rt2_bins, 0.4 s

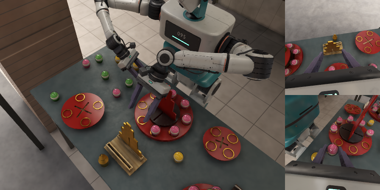R 300 -88 878, -21 67 -71, 96 30 0, 48. L 559 110 1044, 54 -3 -84, -5 -100 0, 78. Base. Camera 914 458 1832, -44 -40 -80, -68 73 0

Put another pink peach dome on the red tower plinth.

0 136 189 111 126 128 113 164 176 129 137 128 122 127 99 128 128 128
